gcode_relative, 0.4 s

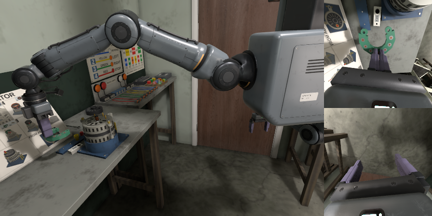R 480 -203 645, 0 0 -100, 0 100 0, 94. L 54 886 981, 0 1 -100, -65 -76 -1, 5. Base. Camera -547 474 1288, 92 -3 -38, -6 -100 -7

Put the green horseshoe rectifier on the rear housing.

T2 G91 G1 X36.8 Y-72.6 Z46.7 A0.0 B0.0 C0.0 S0.0
